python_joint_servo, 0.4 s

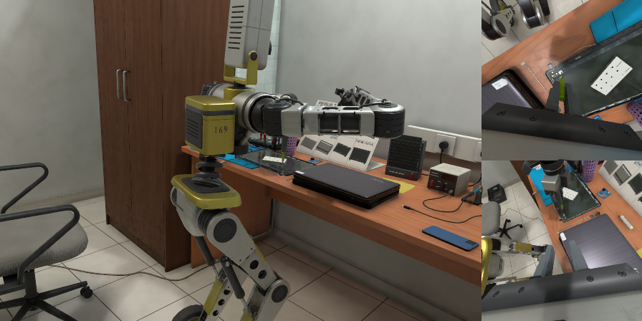R joints 98 54 -90 118 -60 54 -32, 379 -54 998, 0 71 -71, 100 0 0, 30. L joints 76 53 -79 116 -98 96 35, 393 208 863, -1 3 -100, 46 89 2, 10. Torso joints 343. Base. Camera -632 -1185 1320, 48 83 -29, 87 -49 4
right.servo_j([1.714, 0.947, -1.566, 2.068, -1.049, 0.941, -0.564])
right.gripper.move(0.030)
left.servo_j([1.333, 0.917, -1.372, 2.019, -1.703, 1.669, 0.603])
left.gripper.move(0.010)
torso.move(0.343)
base.move(0.000, 0.000, 0.000)

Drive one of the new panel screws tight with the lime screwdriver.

right.servo_j([1.717, 0.947, -1.563, 2.067, -1.045, 0.946, -0.563])
left.servo_j([1.324, 0.910, -1.353, 2.015, -1.698, 1.682, 1.576])
left.gripper.move(0.000)
torso.move(0.341)
